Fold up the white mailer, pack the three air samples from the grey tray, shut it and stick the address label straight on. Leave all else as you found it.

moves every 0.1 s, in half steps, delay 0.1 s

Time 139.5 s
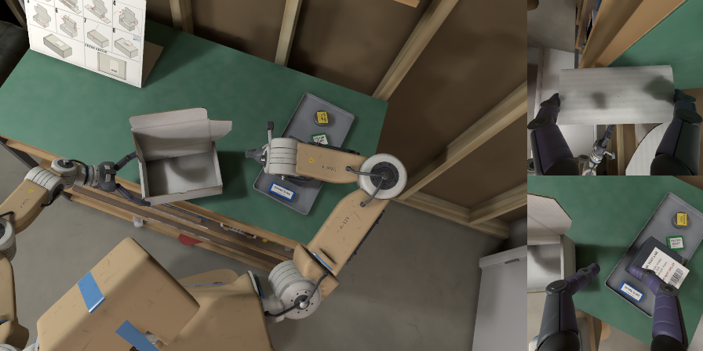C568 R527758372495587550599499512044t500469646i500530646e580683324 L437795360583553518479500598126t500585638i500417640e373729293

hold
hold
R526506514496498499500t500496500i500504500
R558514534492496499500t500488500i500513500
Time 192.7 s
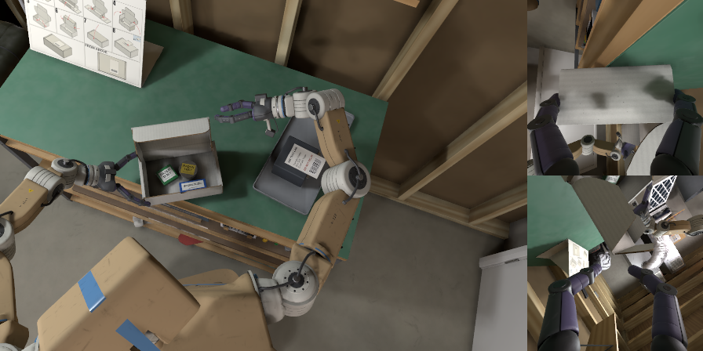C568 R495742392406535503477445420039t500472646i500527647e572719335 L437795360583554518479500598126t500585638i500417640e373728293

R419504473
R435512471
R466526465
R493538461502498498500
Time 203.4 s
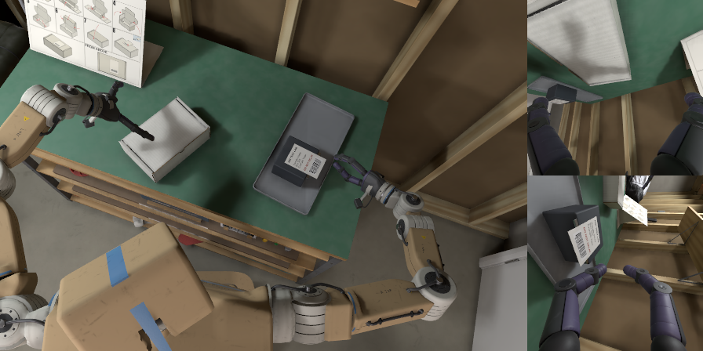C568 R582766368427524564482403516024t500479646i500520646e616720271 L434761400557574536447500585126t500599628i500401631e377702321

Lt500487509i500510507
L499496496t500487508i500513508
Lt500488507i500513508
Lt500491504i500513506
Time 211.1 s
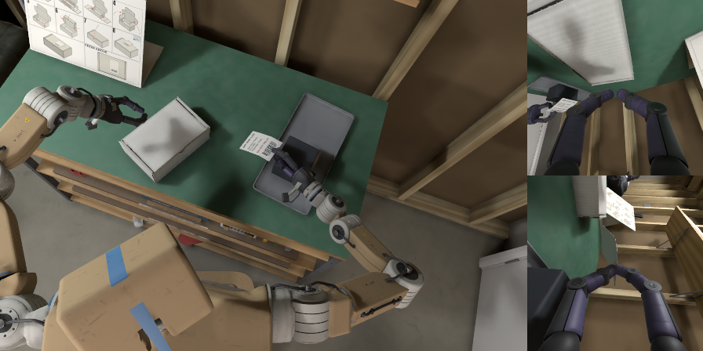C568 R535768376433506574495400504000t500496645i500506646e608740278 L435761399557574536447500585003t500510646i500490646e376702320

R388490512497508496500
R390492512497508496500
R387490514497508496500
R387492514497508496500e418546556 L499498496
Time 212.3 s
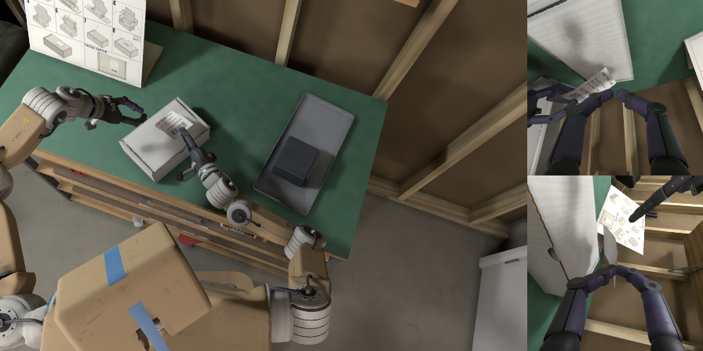C568 R466767387447516583487401511000t500496645i500506646e555764305 L435762399557574536447500585003t500510646i500490646e376702320

R473514521
R495504507
hold
R504498499
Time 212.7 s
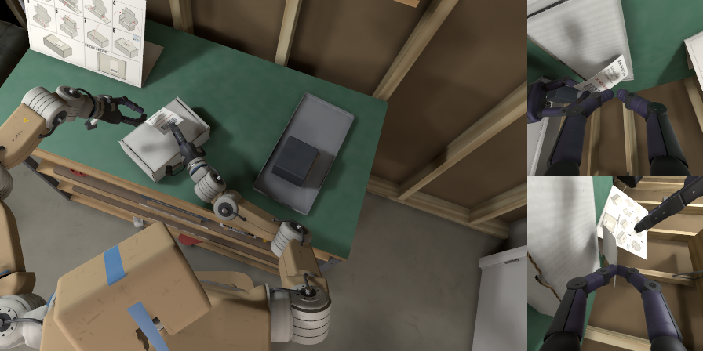C568 R458770393448517584487402512000t500496645i500506646e546764307 L435762399557574536447500585003t500510646i500490646e376702320

hold
hold
R504498499
R506498501
L504498497
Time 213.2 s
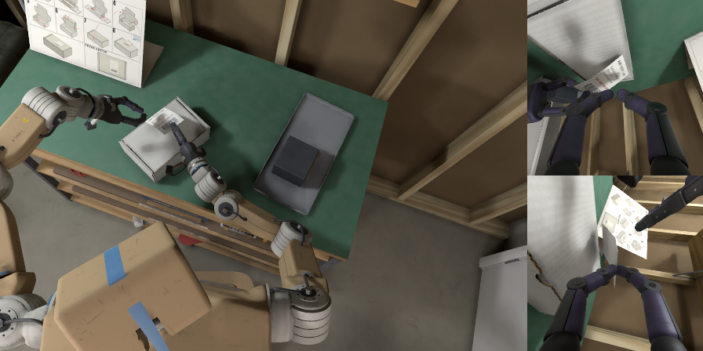C568 R459770393448517584487402512000t500496645i500506646e546763307 L435762399557574536447500585003t500510646i500490646e376702320

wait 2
L501496496
hold
R501498496
R501504494
R503514492498500498500
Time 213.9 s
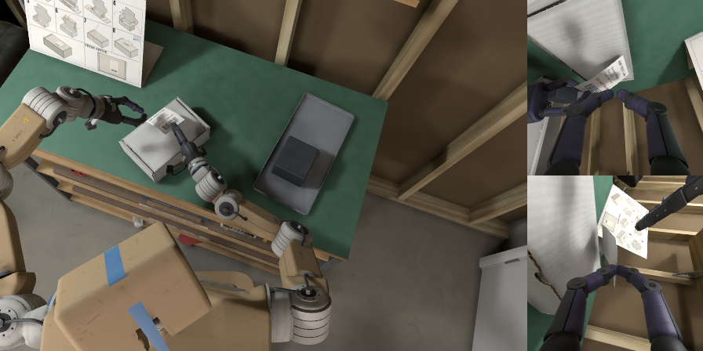C568 R459770393448517584487402512000t500496645i500506646e546763307 L435762399557574536447500585003t500510646i500490646e376702320

R507518491497500496500t500522486i500465475 L510506501
R509516493493500493500 L529522510
R507512493489500489500 L542536518
R507510493490500487500 L546542520
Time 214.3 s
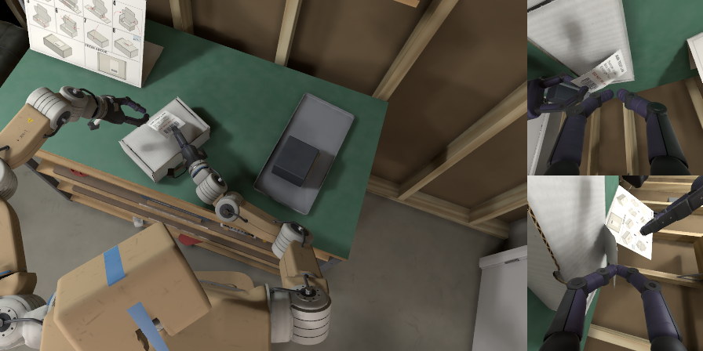C568 R460774392448520583485402514000t500496645i500506646e547764306 L436763400557574536447500585003t500510646i500490646e379703322

R507510493488500486500 L538546515
R505512495487500488500 L524546505
R503508494489500491500 L513544496
L505538493
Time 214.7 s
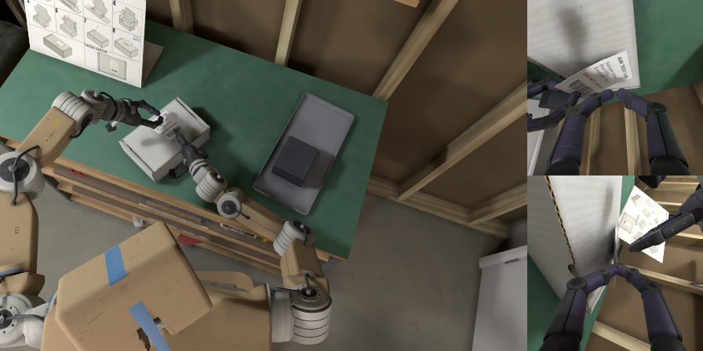C568 R461778391451533581475406523000t500496645i500506646e547763308 L445774404557574535447500585003t500510646i500490646e390710325

R502498496 L503532494
L503526494
R502498498 L502516496
L501508496
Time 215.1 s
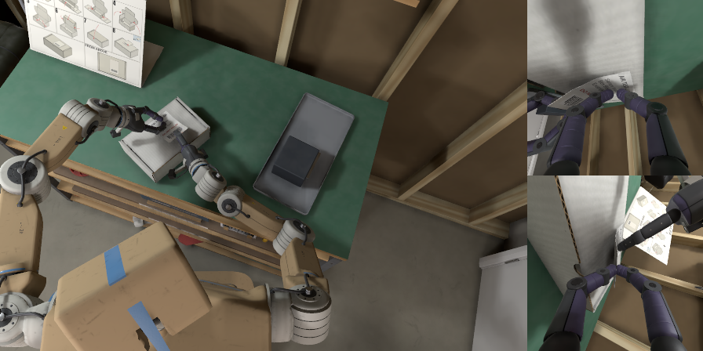C568 R461779390452536580473407526000t500496645i500506646e547763308 L446782404557574536447500585003t500510646i500490646e391715325

Lt500502501
hold
hold
R498486502t500513493i500479488 Lt500503501
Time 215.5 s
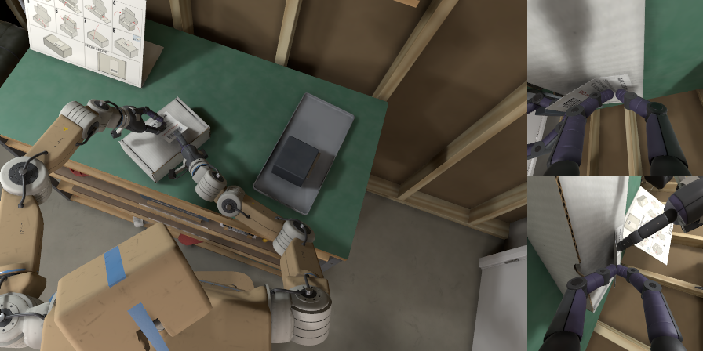C568 R461779390452536580473407525000t500496645i500506646e547763308 L446782404557574536447499585002t500509645i500490646e391715325

R493476505t500501499i500498499
R496480503t500498500i500502500 Lt500504502
Rt500496500i500504500
R505496495t500490500i500509500
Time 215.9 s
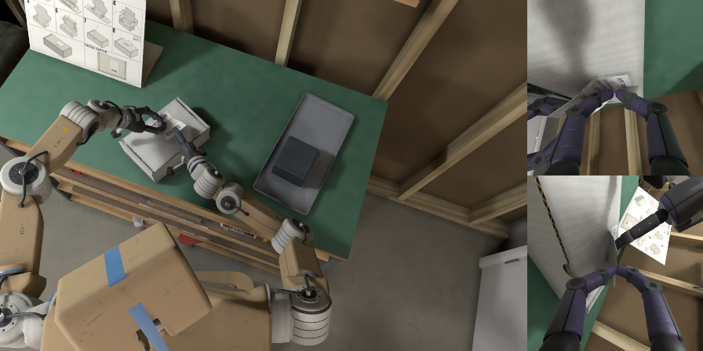C568 R460776391452536580473407526000t500494645i500507646e546762309 L446782404557574536447499585002t500509645i500490646e391715325

R507496493t500484500i500513500 Lt500505502
R509496491t500485500
R509496491t500489500i500506501
R511496489 Lt500506503
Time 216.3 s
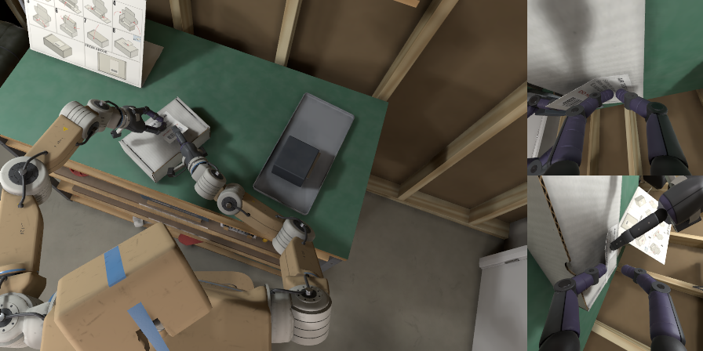C568 R461776390452536580473407526025t500477646i500518646e547762309 L446782404557574536447499585002t500509645i500490646e391715325

R511496489t500499499
R511496489t500502499 Lt500507503
R511496489t500504499
R511496489t500505500 L497506494t500508503
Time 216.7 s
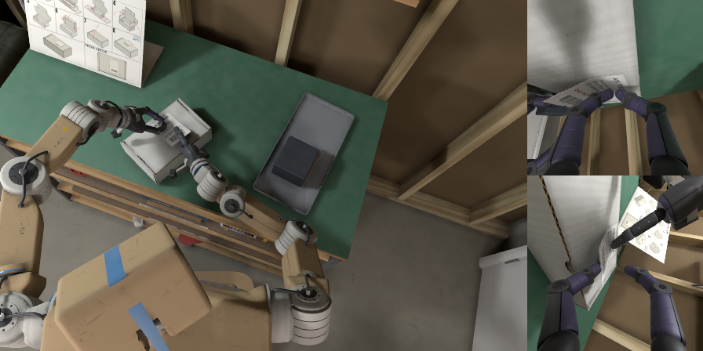C568 R463775389452536580473407525033t500471646i500521647e549763308 L446782404557574536447499585002t500509645i500490646e391715325

R511496489t500506500
R509496489t500506499 Lt500508503
R511496489t500506499
R511496489
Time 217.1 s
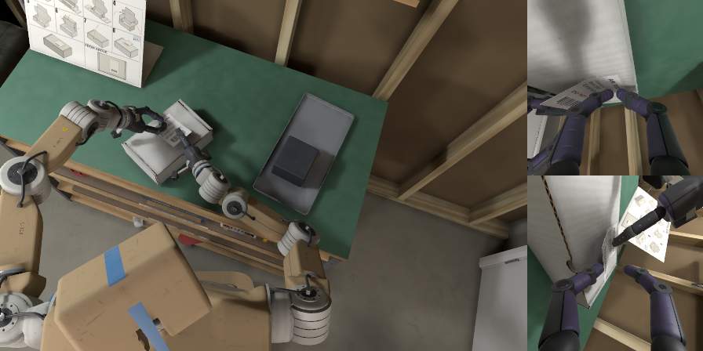C568 R464775388452536580473407525029t500475647i500521647e551763307 L446782404557573536447499585003t500510646i500490646e391715325

R514494486t500505499
R530482472t500504498e533498496
R544468457 Lt500505502
R551464452
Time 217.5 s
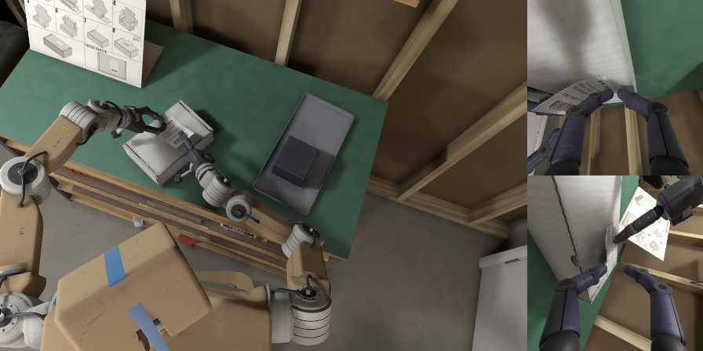C568 R468774384452536580473407525024t500481646i500521647e555763306 L446782404557573536447499585005t500511646i500490646e391715325

R546466456
R530478472t500499501
hold
Rt500498501
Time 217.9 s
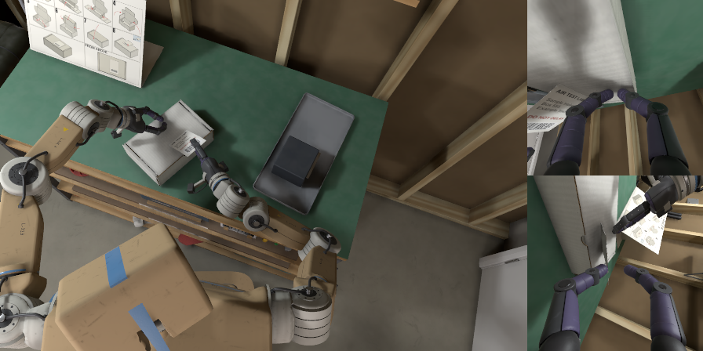C568 R477768376452536580473407525023t500481645i500521647e565764303 L446782404557574537447499585005t500511646i500490646e391715325

Lt500504502
hold
Rt500499500
R498496498
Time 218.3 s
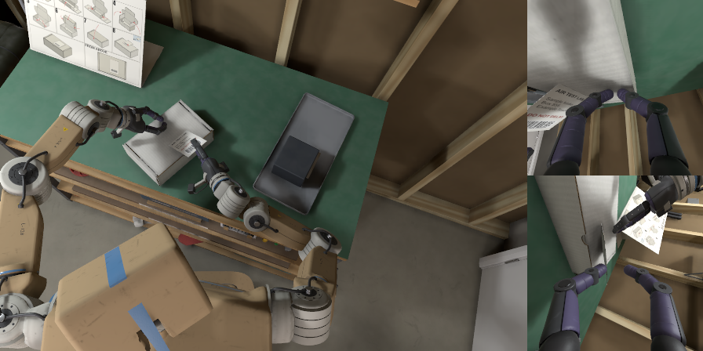C568 R477768376452536580473407526025t500479646i500521647e565764303 L446782404557574537447499585004t500511646i500490646e391715325

Rt500499500
R498498498
Lt500504502
hold
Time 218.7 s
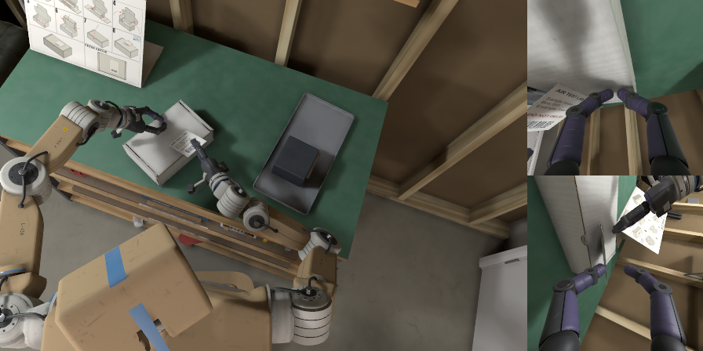C568 R477767376452536580473407525026t500478646i500521647e565764303 L446782404557574537447499585004t500511646i500490646e391715325

hold
L499498494
L499488494
L499470496t500503501
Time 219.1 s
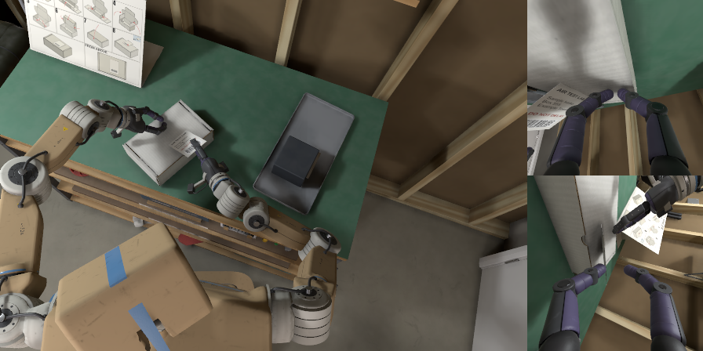C568 R477768376452536580473407526026t500478646i500521647e565764303 L446782404557574536447500585005t500512647i500490646e391715325

L501452494t500499499
R494500501 L503446490t500497498
R487506508 L506450489
R482508512t500501500 L503470492t500498499
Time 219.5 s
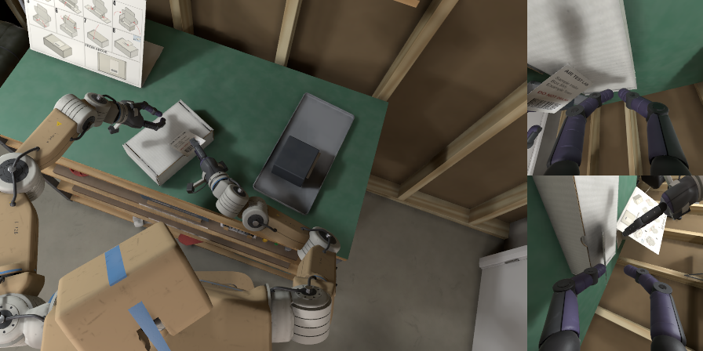C568 R476768377452536580473407526026t500478646i500521647e564764303 L446773403557574536447500584005t500512646i500490646e389710325

R482510512
R484510512 L501496496
R484508512 L501496496
R485508510
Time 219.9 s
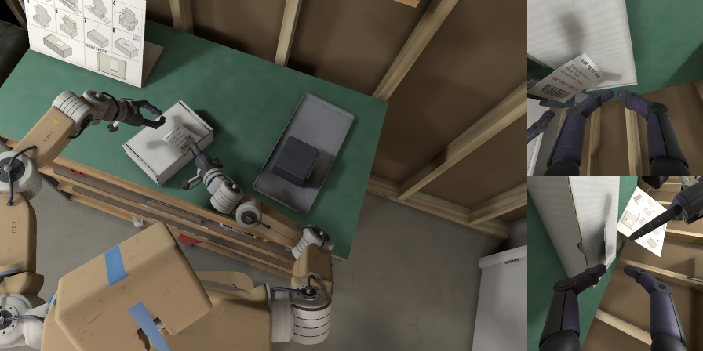C568 R472770380452536580473407525025t500479646i500521647e560764304 L447771403557574536447500585004t500511646i500490646e388708324

R485508510
hold
hold
Rt500499501
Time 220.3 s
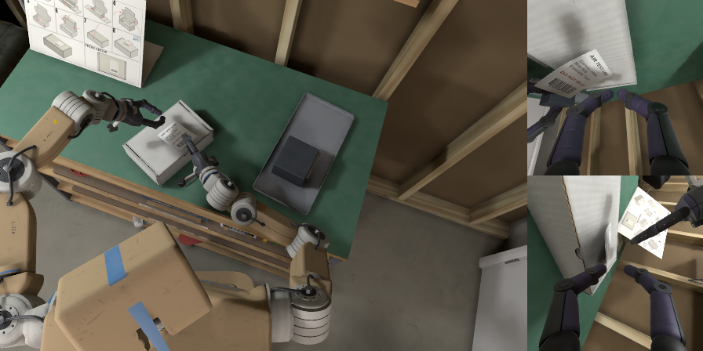C568 R469772382452536580473407526025t500479646i500521647e557764305 L446771403557574536447500585004t500511646i500490646e388708324

R500498498
Rt500499500
hold
hold
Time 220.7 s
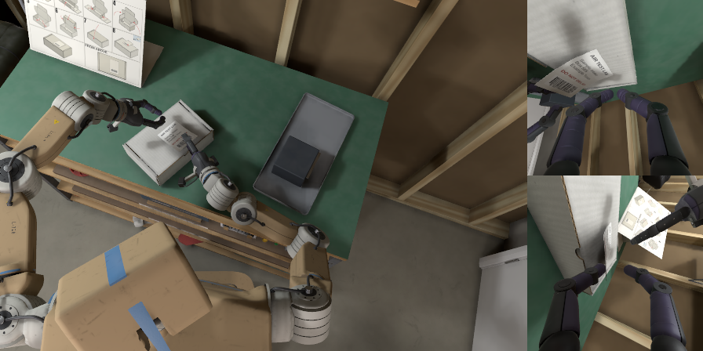C568 R469772382452536580473407526026t500478646i500521647e557764305 L446771403557574536447500585004t500511646i500490646e388708324

R496502503 L503500494
R489506509500502500500t500501500 L503504494
R485508510 L503508494
R487508510 L503508494
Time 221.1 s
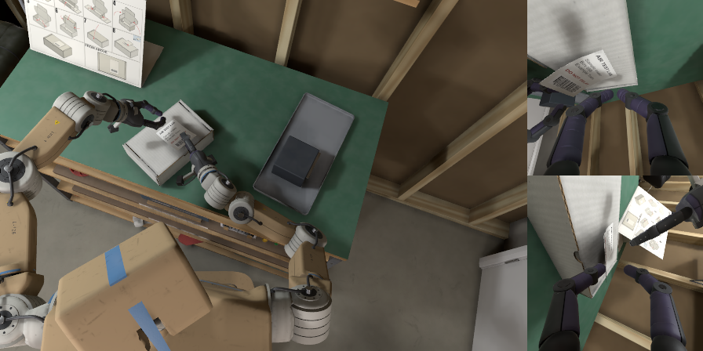C568 R468773384452536580473407526026t500478646i500521647e556764306 L447771403557574536447500585004t500511646i500490646e388708324

R487510510500502498500 L503506492
R489510509 L503504492
R493504505502502500500 L503502494
R498498500
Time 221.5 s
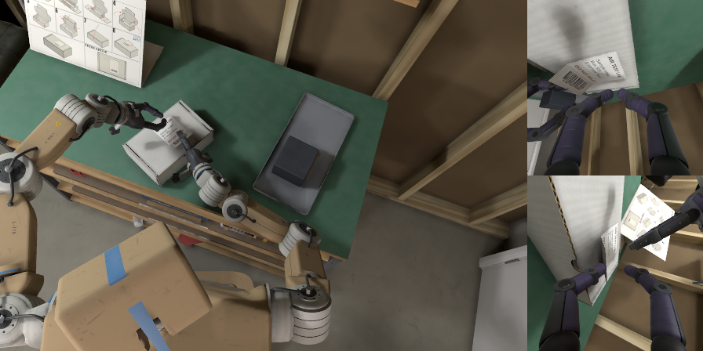C568 R465776386454537581472408526025t500479646i500521647e552764307 L447773402557574536447500585004t500511646i500490646e388709324

hold
hold
hold
hold
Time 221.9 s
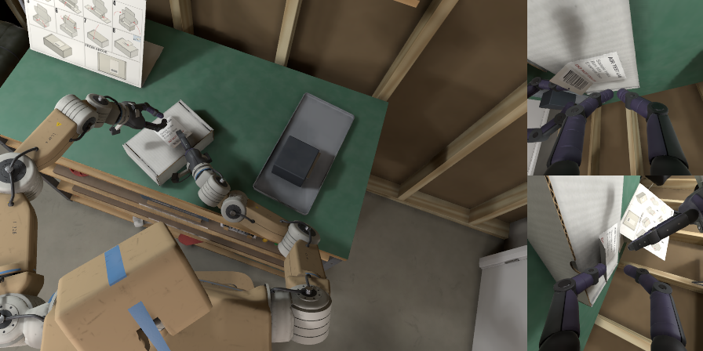C568 R465776387454536581473407526025t500479646i500521647e551764307 L447774402557574536447500585004t500511646i500490646e388710324

R498498500 L501514494
R496498501 L503530492
Rt500500499 L503534492
L501528494
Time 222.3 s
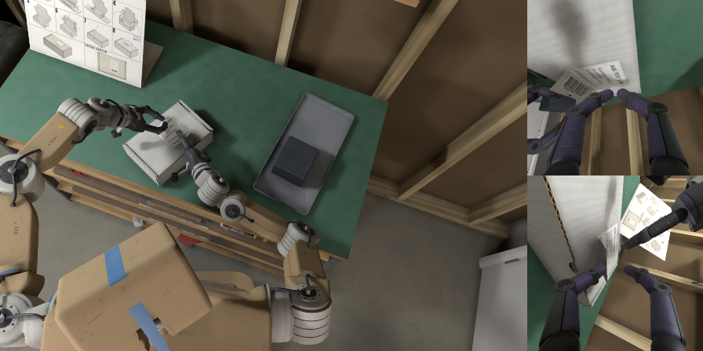C568 R464776387454536581473407526025t500479646i500521647e550763307 L448778402557574536447500585004t500511646i500490646e388712324

Rt500499500 L501522496
Rt500499500 L501518496500500500500
L501512496
L501512494
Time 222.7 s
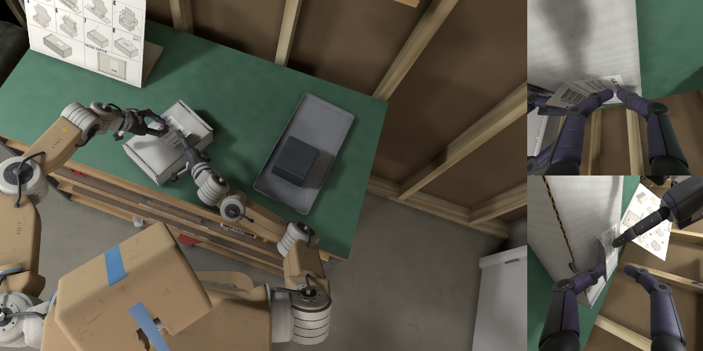C568 R464776387454536581473407526026t500478646i500521647e550763307 L448782402557574536447500585003t500510645i500490646e389715324

Lt500501501
Li500501500
Rt500500501 Lt500498500i500506498
Lt500495498i500510496
Lt500494498i500510496
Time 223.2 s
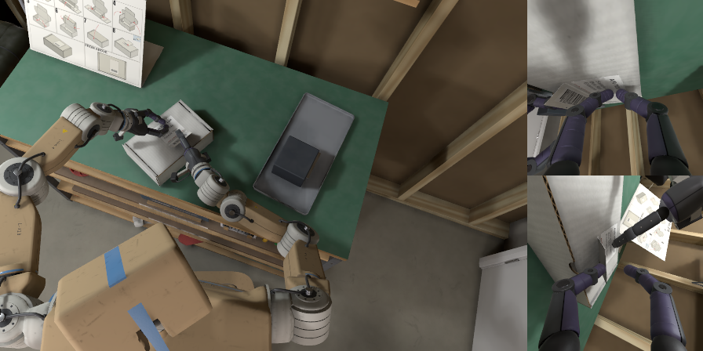C568 R464776387454536581473407525026t500478646i500521647e550763307 L448782402557574537447499585001t500509645i500491646e389715324

Lt500502502i500496502
Lt500503502
Lt500504502
hold
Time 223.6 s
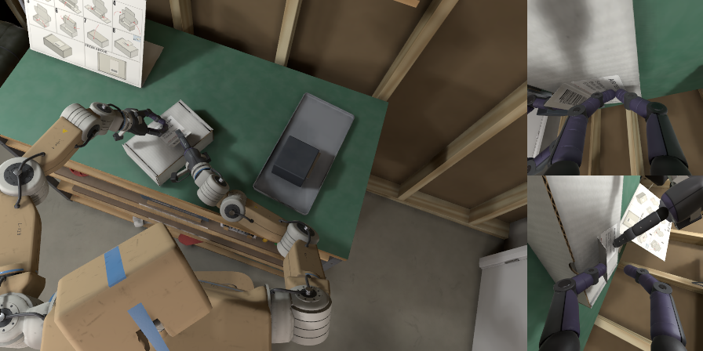C568 R464776387454536581473407526025t500479646i500521647e550763307 L448782402557574537447499585000t500509645i500493646e389715324

R502498498 Lt500504502i500498500
R505496495
R507496493t500499500 Li500497501
R507496495 Lt500504503i500499501
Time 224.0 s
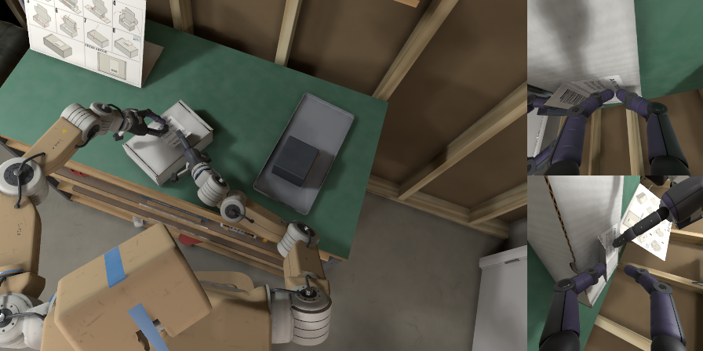C568 R464776387454536581473407526027t500477647i500521647e551764307 L448782402557573537447499585002t500509645i500491646e389715324

R507496495t500502499
R507496495t500503499 Lt500505503
R507496493
R509496493t500505498
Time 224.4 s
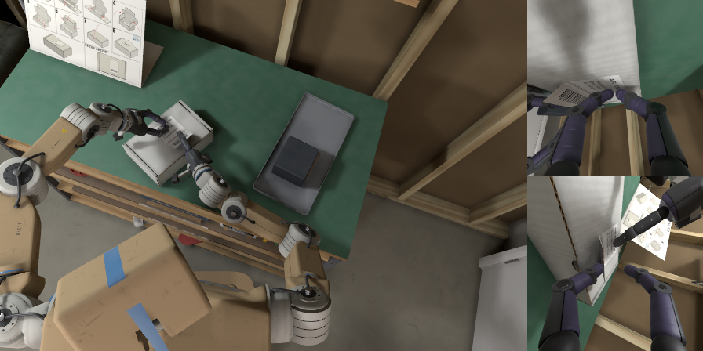C568 R465776386454536581473407525029t500475647i500521647e551764306 L448782402557573537447499585002t500509646i500490647e389715324

Rt500506498 Lt500506503
Rt500505499
Rt500500501 Lt500507503i500500499
hold
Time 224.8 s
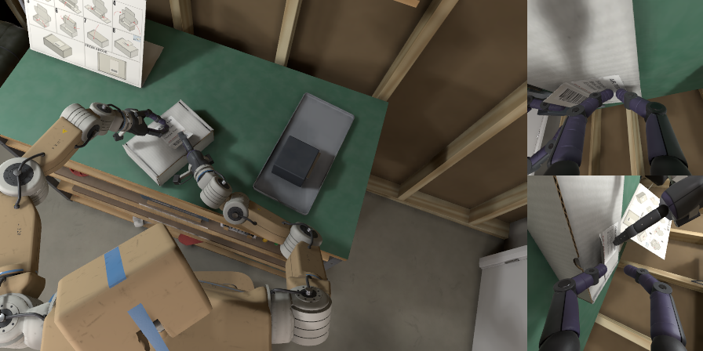C568 R466776385454536581473407525024t500480645i500521647e552764306 L448782402557573537447499585003t500509646i500490647e389715324

Rt500499500
R500498498 Lt500507502
Lt500508502
R503498494 Li500500501
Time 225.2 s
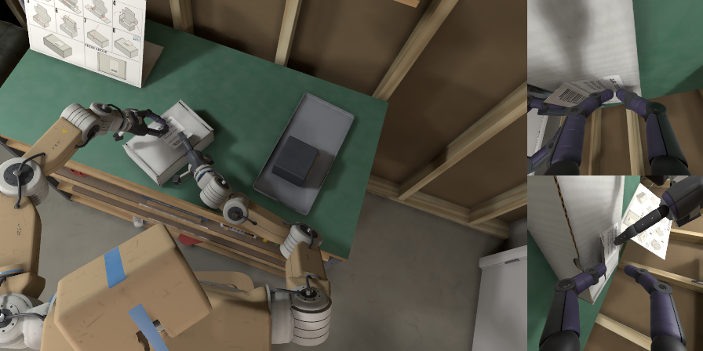C568 R466776385454536581473407526025t500479646i500521647e552764306 L448782402557573537447499585002t500509646i500490646e389715324

R507498491
R511498489
R516496488
R525490477e529498494 Lt500507504
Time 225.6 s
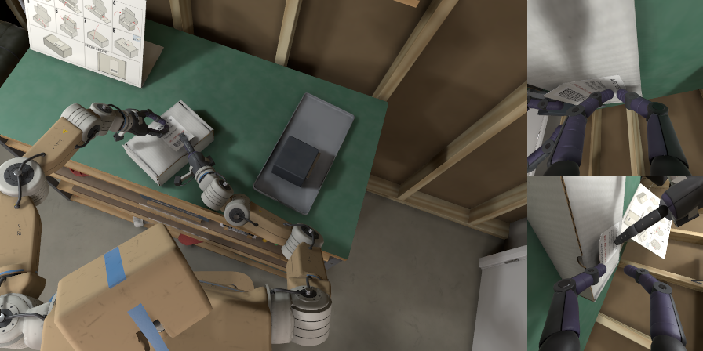C568 R467776384454536581473407526025t500479646i500521647e554764305 L448782402557574536447499585003t500510645i500491647e389716324

R536482468 Li500499500
R547470466
R552460470 Lt500508503
R554456473
